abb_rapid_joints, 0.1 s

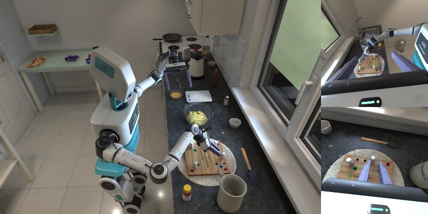R joints 79 20 -74 87 -134 77 55, 655 -40 1010, 64 12 -76, 18 -98 0, 28. L joints 73 66 -20 105 -51 84 -22, 398 204 1312, 26 -87 -43, -96 -27 -4, 128. Torso joints 375. Base. Camera 477 -928 2019, -14 78 -61, 99 15 -4
T_ROB_R: MoveAbsJ [79.4,19.6,-74.0,86.6,-133.8,77.2,54.6], vmax, fine, tool0;
T_ROB_R: g_MoveTo 27.6;
T_ROB_L: MoveAbsJ [72.6,65.9,-19.8,105.1,-50.7,84.5,-21.9], vmax, fine, tool0;
T_ROB_L: g_MoveTo 128.0;
Set_torso [374.9];
Set_base [0.0,0.0,0.0];

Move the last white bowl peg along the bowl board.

T_ROB_R: MoveAbsJ [79.8,16.7,-74.3,81.3,-134.8,74.8,53.2], vmax, fine, tool0;
T_ROB_L: MoveAbsJ [72.6,65.9,-19.8,105.1,-50.6,84.4,-21.9], vmax, fine, tool0;
Set_base [-0.3,0.0,0.0];
